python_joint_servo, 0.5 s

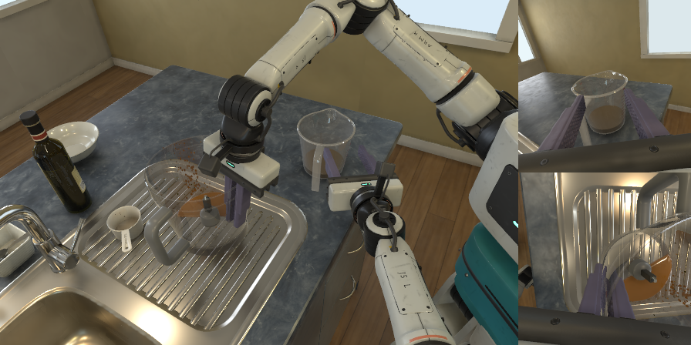R joints -44 139 46 95 -65 74 3, 512 -274 142, 15 -4 -99, 58 -80 12, 9. L joints 85 -10 -101 94 1 -5 -97, 250 -372 151, -17 -97 -17, -98 18 -2, 64. Torso joints 383. Camera 547 196 689, -13 -72 -68, -97 24 -6
right.servo_j([-0.760, 2.434, 0.799, 1.665, -1.126, 1.283, 0.058])
right.gripper.move(0.009)
left.servo_j([1.479, -0.171, -1.756, 1.640, 0.019, -0.081, -1.698])
left.gripper.move(0.064)
torso.move(0.383)

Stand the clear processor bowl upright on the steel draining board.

right.servo_j([-0.871, 2.519, 0.842, 1.701, -1.216, 1.227, 0.061])
right.gripper.move(0.000)
left.servo_j([1.480, -0.170, -1.755, 1.643, 0.019, -0.082, -1.698])
